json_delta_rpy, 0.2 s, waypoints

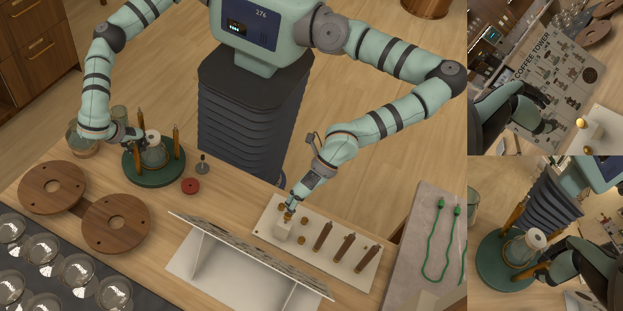R 472 -133 150, 1 0 -100, -88 48 -1, 11, tips 13 26 104, 18 49 105, 4 50 105. L 421 357 231, 0 0 -100, -98 21 0, 30, tips 10 -18 104, 17 -61 106, 3 -61 105. Base. Camera 1004 438 1115, -56 -26 -79, -51 85 8

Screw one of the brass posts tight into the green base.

{"right": {"position": {"x": -0.3, "y": 0.4, "z": 0.6}, "rotation": {"roll": 0.4, "pitch": 0.2, "yaw": -49.5}, "grip": 0.00, "thumb": {"thumb_x": 1.7, "thumb_y": 14.1, "thumb_z": -5.0}, "index": {"index_x": -1.0, "index_y": -10.0, "index_z": -4.0}, "middle": {"middle_x": 0.0, "middle_y": -6.0, "middle_z": -2.0}}, "left": {"position": {"x": -0.1, "y": 0.5, "z": -0.1}, "rotation": {"roll": 0.1, "pitch": 0.3, "yaw": 0.0}, "thumb": {"thumb_x": 0.1, "thumb_y": 0.0, "thumb_z": 0.1}, "middle": {"middle_x": 0.9, "middle_y": -0.3, "middle_z": 0.6}}, "base": {"forward": -0.5, "left": 0.6, "turn_left": 0.1}}
